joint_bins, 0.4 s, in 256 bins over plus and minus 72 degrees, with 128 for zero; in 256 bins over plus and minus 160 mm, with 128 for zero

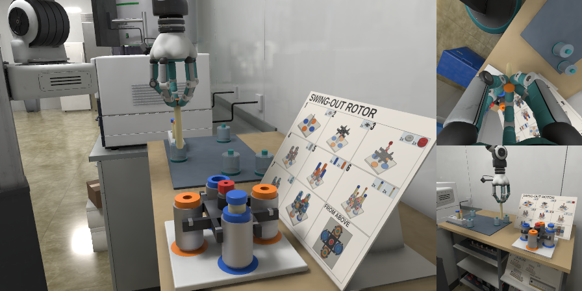R joints 57 11 128 1 41 -21, 279 -334 265, 1 0 -100, 80 -60 0, 16, tips 0 -16 146, 15 -5 146, 9 13 146, -10 13 146, -16 -5 146. Torso joints 839. Base. Camera -87 -1059 376, 53 80 -27, 83 -56 -3

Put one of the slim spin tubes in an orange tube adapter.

146 141 110 128 133 110 2 128 128 128 128 128 128 128 128 128 128 128 128 128 128 128 128 128 128 128
